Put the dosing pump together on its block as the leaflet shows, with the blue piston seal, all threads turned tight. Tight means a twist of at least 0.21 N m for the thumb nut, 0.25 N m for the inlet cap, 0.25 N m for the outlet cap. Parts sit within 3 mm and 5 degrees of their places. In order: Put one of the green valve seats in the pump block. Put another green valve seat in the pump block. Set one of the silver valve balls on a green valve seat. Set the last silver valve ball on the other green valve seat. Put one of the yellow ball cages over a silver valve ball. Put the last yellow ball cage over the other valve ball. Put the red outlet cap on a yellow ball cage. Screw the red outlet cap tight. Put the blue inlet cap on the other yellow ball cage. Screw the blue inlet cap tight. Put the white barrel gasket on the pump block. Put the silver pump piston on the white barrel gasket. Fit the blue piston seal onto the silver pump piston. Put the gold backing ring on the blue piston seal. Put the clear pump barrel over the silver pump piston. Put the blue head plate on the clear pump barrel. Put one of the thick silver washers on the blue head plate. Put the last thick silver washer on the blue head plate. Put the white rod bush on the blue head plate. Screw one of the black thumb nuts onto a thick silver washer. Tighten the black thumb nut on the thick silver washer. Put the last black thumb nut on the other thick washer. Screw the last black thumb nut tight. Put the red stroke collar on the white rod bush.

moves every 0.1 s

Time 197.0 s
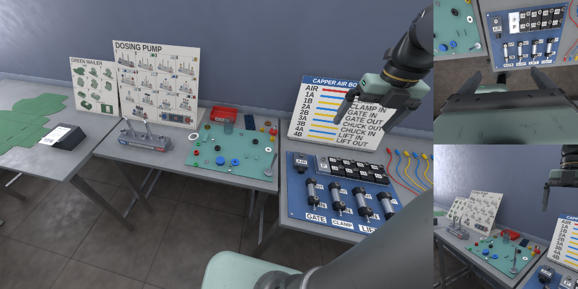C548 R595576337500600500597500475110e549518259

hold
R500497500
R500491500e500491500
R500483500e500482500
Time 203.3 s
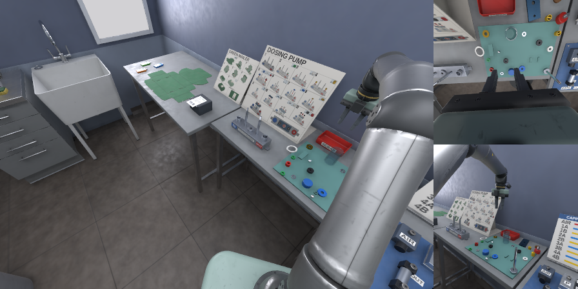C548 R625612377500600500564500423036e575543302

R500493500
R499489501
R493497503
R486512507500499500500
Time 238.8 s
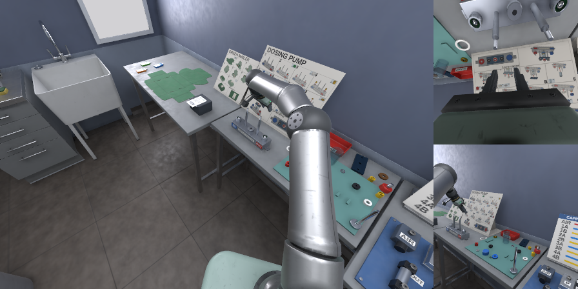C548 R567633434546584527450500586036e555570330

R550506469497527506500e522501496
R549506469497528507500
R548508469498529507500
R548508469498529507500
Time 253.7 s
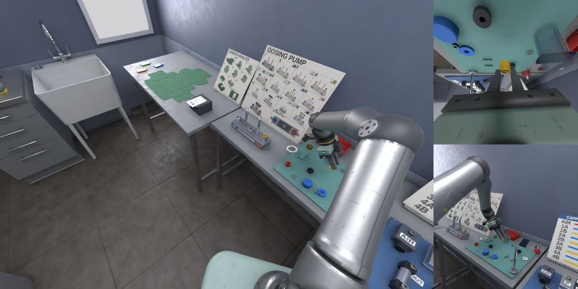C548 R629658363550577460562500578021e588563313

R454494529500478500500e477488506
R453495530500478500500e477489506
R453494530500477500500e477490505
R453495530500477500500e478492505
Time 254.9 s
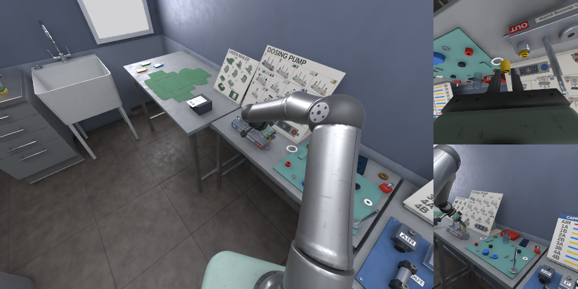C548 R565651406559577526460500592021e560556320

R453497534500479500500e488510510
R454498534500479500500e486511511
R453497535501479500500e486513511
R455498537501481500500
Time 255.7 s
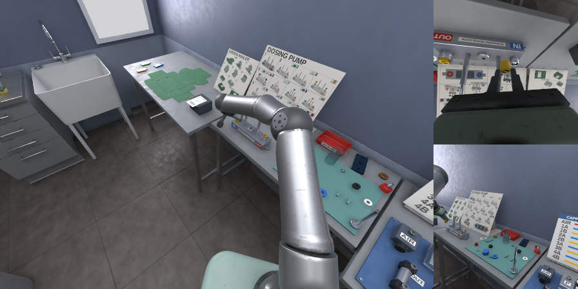C548 R527649439537577552418501557021e545572332

R484504541501496501500
R505508536
R523510530
R525511521
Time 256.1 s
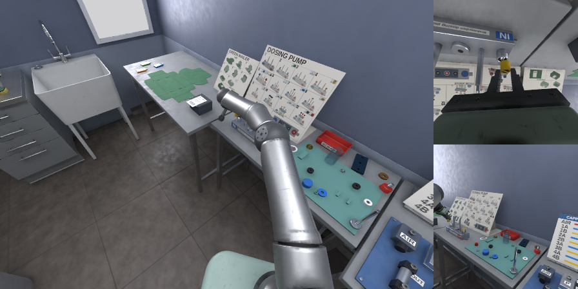C548 R530653454535577553417499556021e538589338

R517511513
R508507506500500499500
R502503502
R500501500
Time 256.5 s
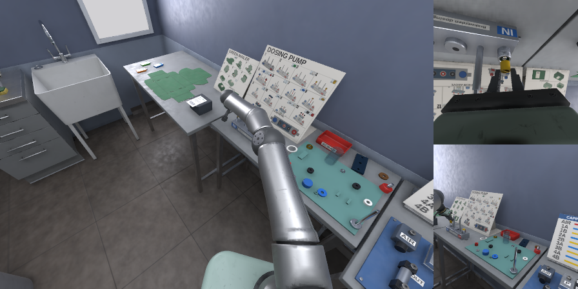C548 R533655457536577553417500555021e538596340

hold
hold
hold
R500502500
R500504500
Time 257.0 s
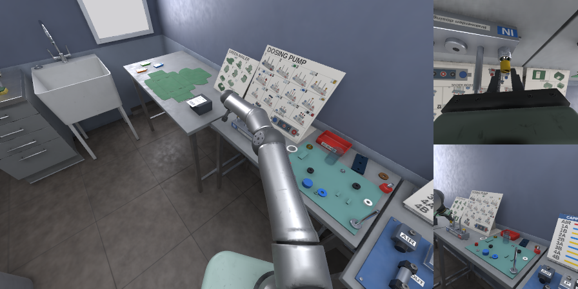C548 R533656457536577553417500556021e538596340

R500505500
R500505500
R500504500
R500503500
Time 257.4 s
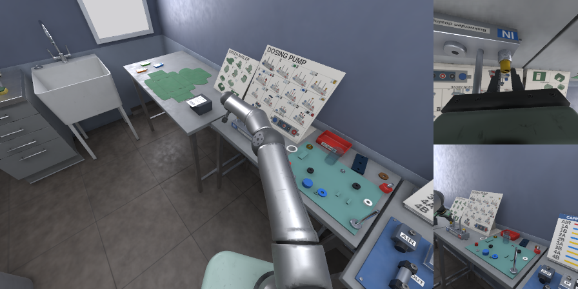C548 R533658457536577553417500555021e538597340

R500502500
hold
hold
hold
R500504500
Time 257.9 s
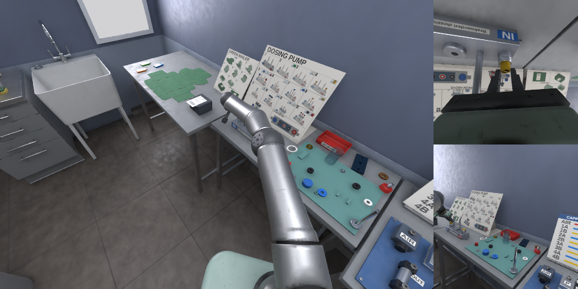C548 R533658457536577553417500555021e538597340

R500507500
R500506500
R500503500500500500510
R500501500500500500507
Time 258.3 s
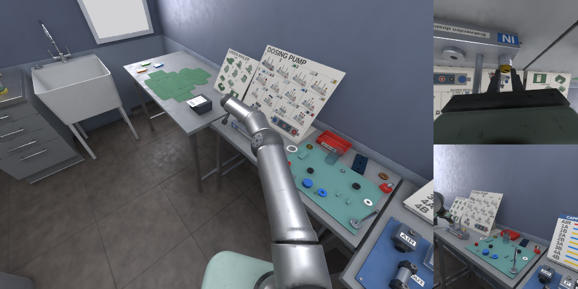C548 R533661457536577553417500556023e537598340

hold
hold
hold
hold
R500493500
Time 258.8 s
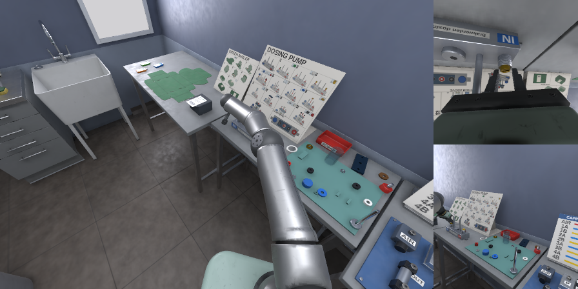C548 R533661457536577553417500556028e537598340

R500485500
R500476500
R500471500e504488497
R500468500
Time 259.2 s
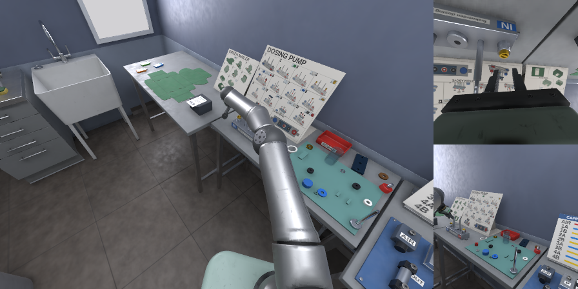C548 R533649457536577553417500556028e538594339

R501469500
R500472499
R502474498
R507477495
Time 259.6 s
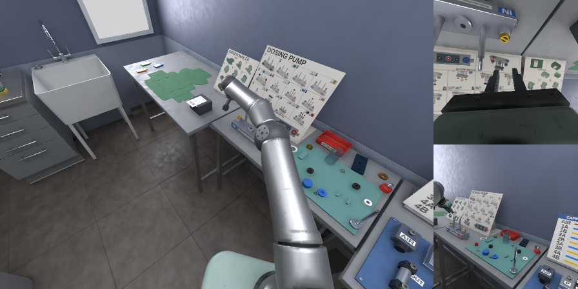C548 R534637456536577553417500555028e538588338

R512479491500501500500
R523481484499506501500
R531483478498512502528
R540487472497520503500
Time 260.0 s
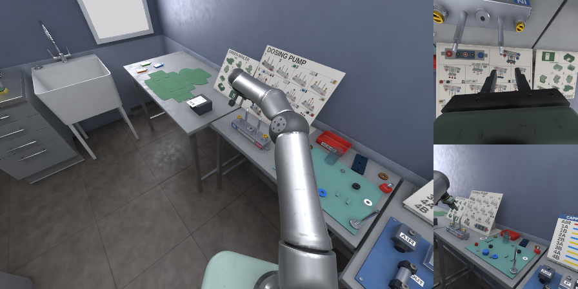C548 R545629448541578547425500566054e546577334

R546492468496526503500e517489494
R547496467495529504500
R546500468496529505500
R544502469497530505500
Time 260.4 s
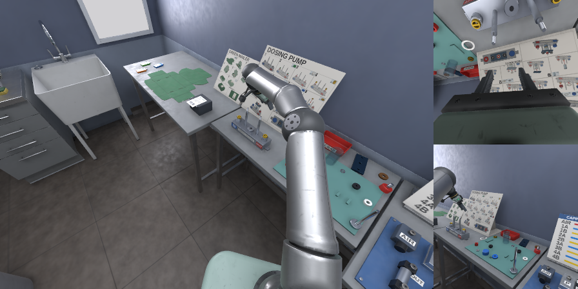C548 R566628433551583522460500592056e553573332

R544504470497531506500
R543506471497531506500
R544507470498532506500
R543507470500533507500
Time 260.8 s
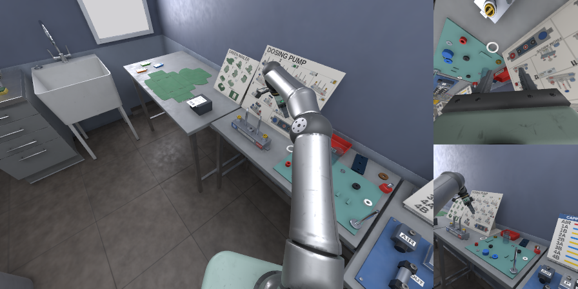C548 R583630422548588498502501600056e560577332

R544507470500534507500
R545508470501535507500
R545510470502535507500
R546510469503535506500
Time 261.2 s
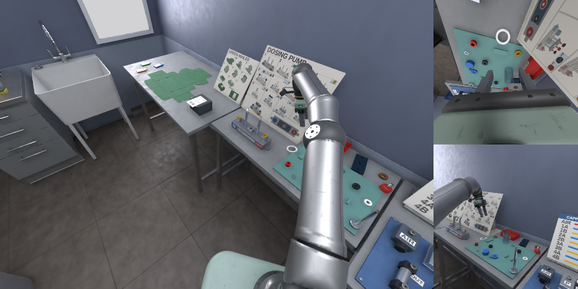C548 R605634406528593477558502581056e571583331

R544511470504535505500e537509488
R544511470505535505500e540504483
R544511469505535505500
R543511469506535504500
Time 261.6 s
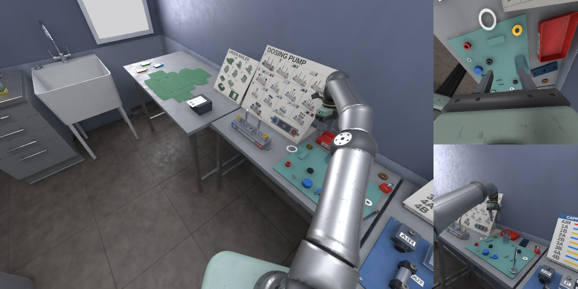C548 R625639393507596474592503539056e588584324

R543512470506534503500
R544512469506533502500
R543513470507533501500
R543513469507533500500
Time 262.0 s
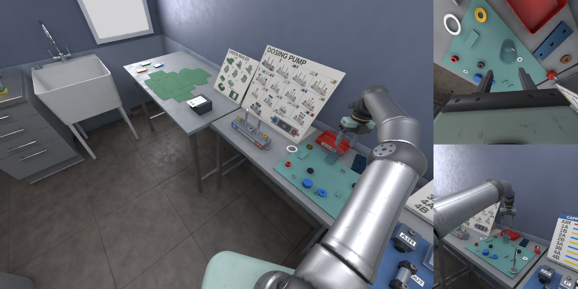C548 R644645379494599485599504488056e604581310

R543514469507532499500e530493464
R542515469506531498500e527495465
R543515468506530498500
R543516468506529497500
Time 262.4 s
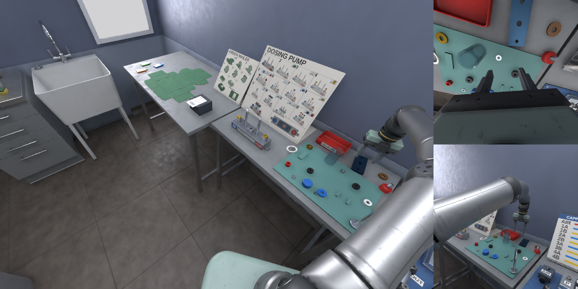C548 R664652365492600498583505444056e615579295

R543518468505528497500
R543519468504527497500
R543520469503525496500
R539522471503520497500
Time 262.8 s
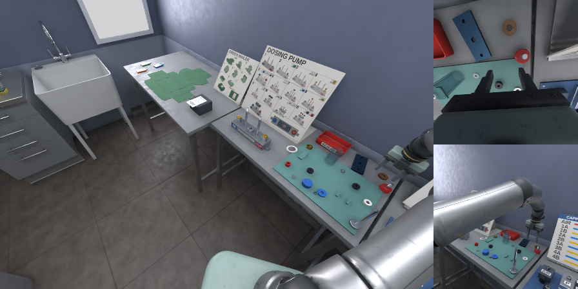C548 R682660351498600505554506416056e622580285

R533524475502514497500
R521524484501508498500
R508523494
R502514499
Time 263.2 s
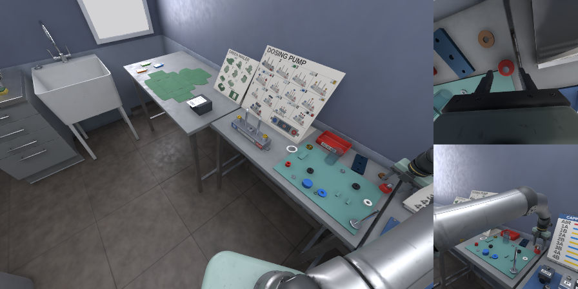C548 R690671344500600507545506411056e625587282

R500505501
Re501502498
hold
hold
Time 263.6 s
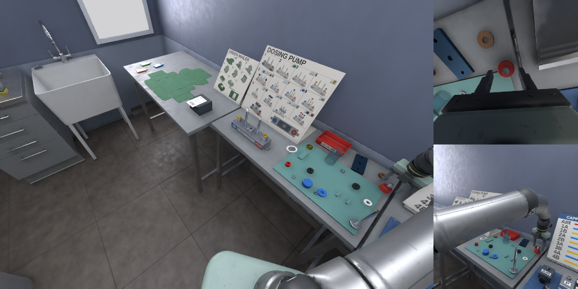C548 R690671345501600507546506411056e626588281

R499500500
R499501500
R500507500
R500513500
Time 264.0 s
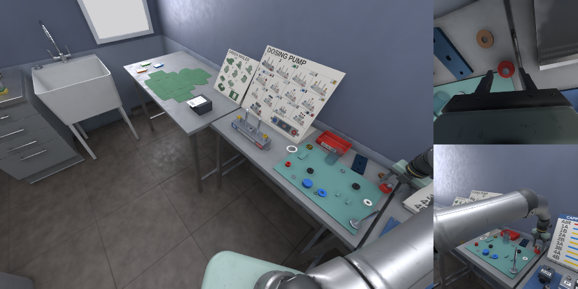C548 R690672345501600507546506411056e626588282

R500514500
R500510500
R500507500
R500505500
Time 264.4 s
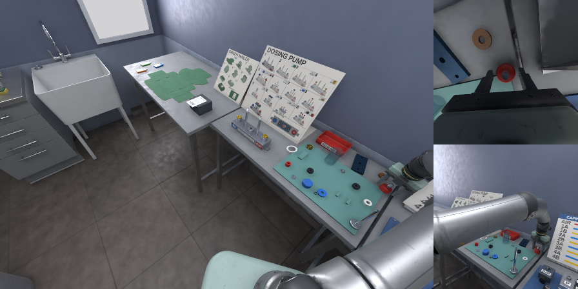C548 R690677345501600507546506411056e626591282

hold
hold
R500500500500500500480
hold
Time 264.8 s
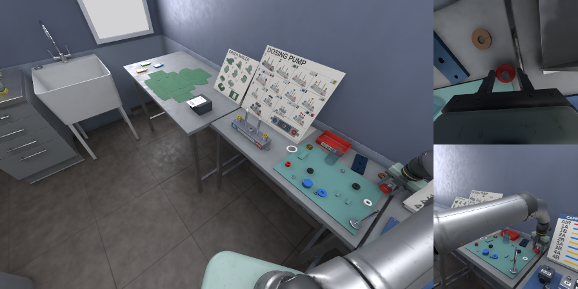C548 R690678345501600507546506411048e626591282

hold
hold
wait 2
R500493500
R498486500
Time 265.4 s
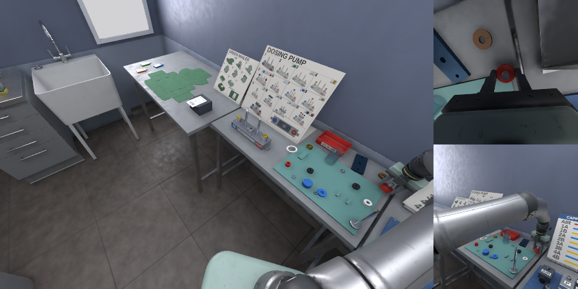C548 R690677345501600507546506411041e626590282

R484482499500498500500
R468482499500495500500
R457482505500488499500
R452483513501480499500e488466491
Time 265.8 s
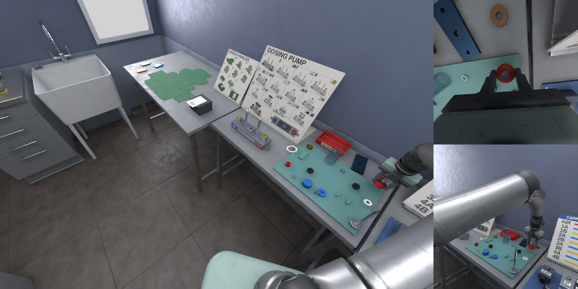C548 R675668346501600507558505419041e623575278

R449485520501474499500e489474495
R450487522501472498500e489479499
R451488524502470498500
R451489525502468498500
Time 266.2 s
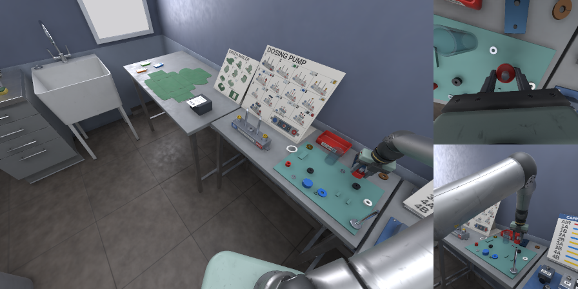C548 R653662356501599510588505452041e618565277

R452489527502467498500
R452490528502466499500e495497507
R452491528503465500500e498502507
R453492528503464500500e498504509
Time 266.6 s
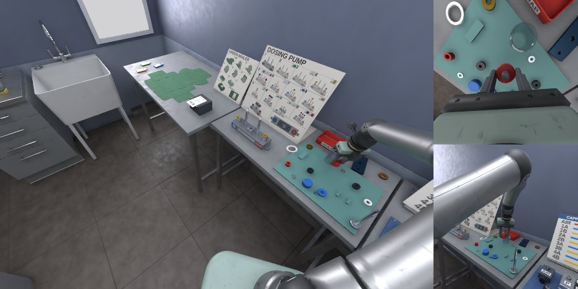C548 R634658367497599513600504497041e615562280

R452492529504464500500e498507513
R452492530504464500500e498510516
R452493530503463501500e498513520
R453493531503464501500e497516524
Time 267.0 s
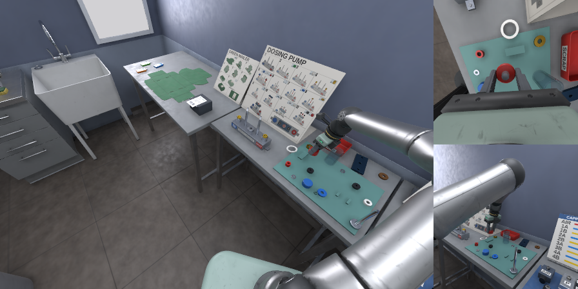C548 R610654383487598514582503558041e614567287

R453494531503465502500
R454495531503466502500
R454495532503467502500
R454496531502469502500
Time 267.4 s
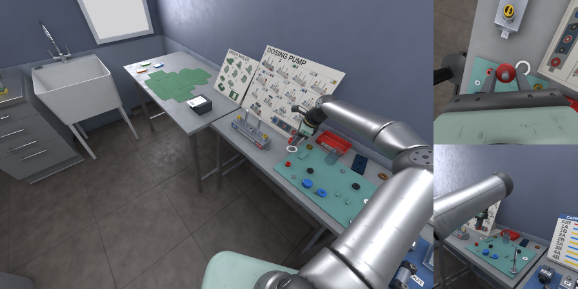C548 R589652397478597509542501591041e609575301

R454498531502471502500e477524538
R455499532502473502500e472526540
R457502531501477502500
R461505528501481502500
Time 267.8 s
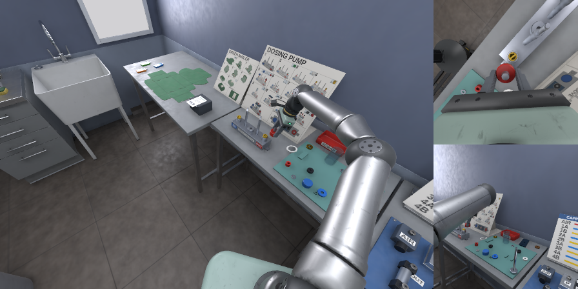C548 R569652410473596501504500600041e596586319

R473511519501489501500
R486514510
R495510504
hold
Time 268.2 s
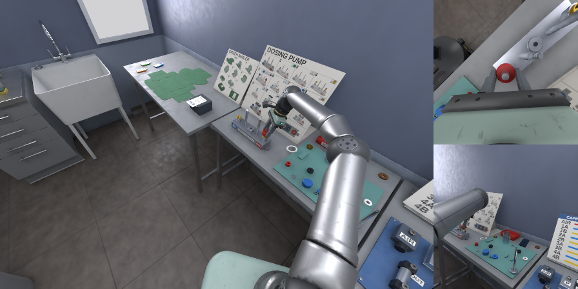C548 R563657415472596500498500600041e589591325

R500501500
R500500500
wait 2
R500502500
R500504500
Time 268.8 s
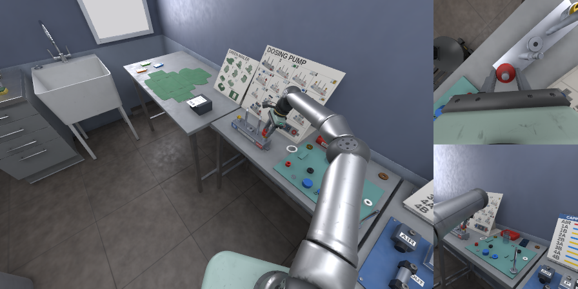C548 R563657415472596500498500600041e589591325

R500506500
R500506500
R500507500
R500508500
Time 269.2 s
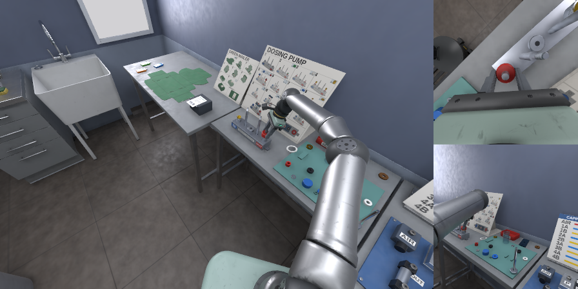C548 R563660415472596500498500600041e589593326

R500507500
R500505500
hold
hold
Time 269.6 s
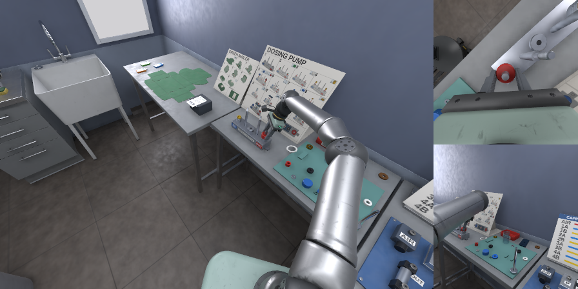C548 R563662415472596500498500600041e589594326

R500501500499500500510
R500501500499500500507
R500501500500500500500
hold
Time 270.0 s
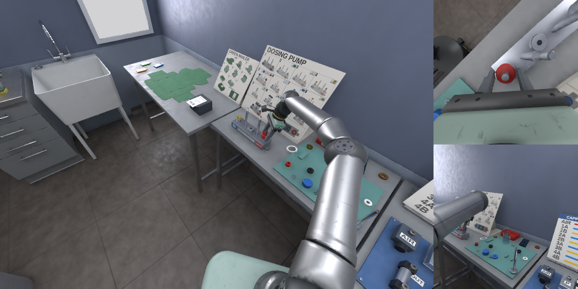C548 R563662415472596499498500600048e589594326

R500499500
hold
hold
hold
R500500500500500497500
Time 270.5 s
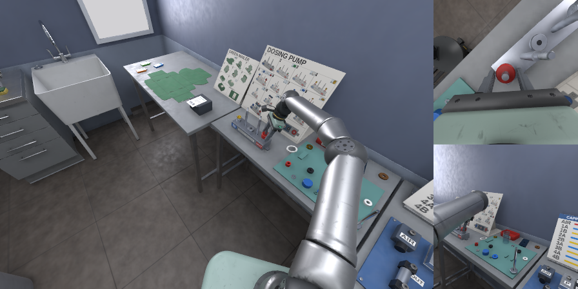C548 R563662415473596499498500600048e589594326

R500500500500500493500
R500500500501499488500
R500500500501499485500
R500500500500499486500e488490503
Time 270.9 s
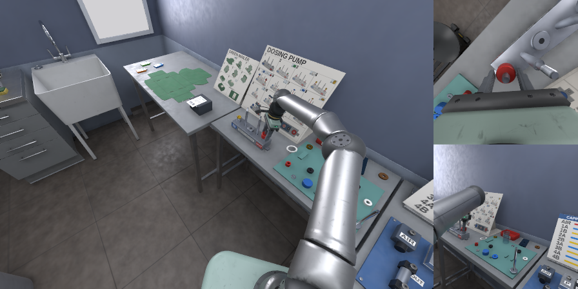C548 R563662415491600500496500600048e585589327

R500500500500499488500
hold
R500500500500500498500
R501500500500500499500
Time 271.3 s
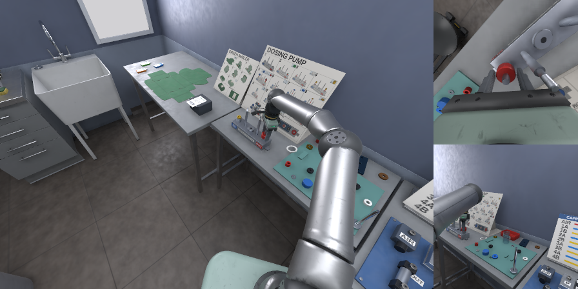C548 R564662415499600500496500600048e582587328

hold
hold
hold
R500500500500498500500
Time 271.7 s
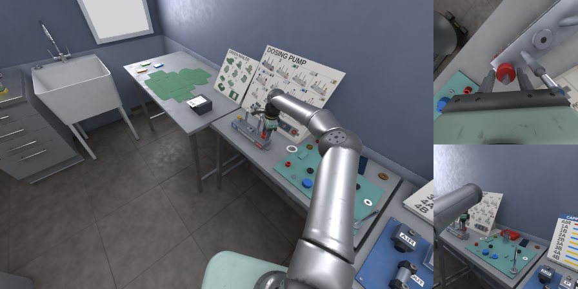C548 R564662415500600500496500600048e582587328

R500500500500496500500
hold
R500500500500503500488
R500501500500522500500
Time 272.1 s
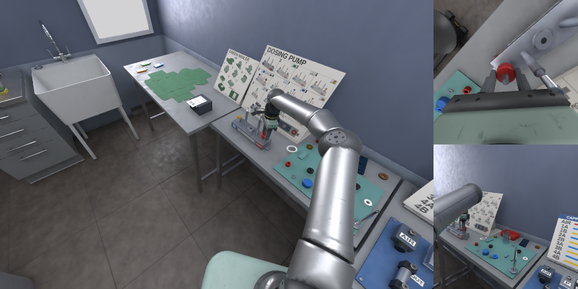C548 R564662415500600500499500600041e582587328

R500501500500541500500
R500501500500549500500e497496500
R500501500500550500500
R500501500500551500500
